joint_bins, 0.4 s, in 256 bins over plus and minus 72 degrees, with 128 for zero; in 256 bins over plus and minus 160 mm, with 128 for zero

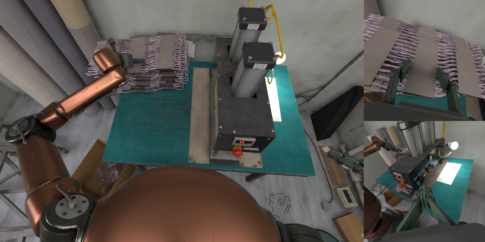R joints -26 45 66 116 -65 90 -47, 306 -476 1082, 66 56 -50, 64 -77 0, 0. L joints 53 60 -45 105 43 -64 -122, 780 298 966, 71 -8 -70, 0 -99 12, 79. Torso joints 357. Camera 110 4 1638, 46 3 -89, 7 -100 0

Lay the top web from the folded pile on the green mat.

128 128 128 128 128 128 128 0 128 128 128 128 128 129 128 175 128
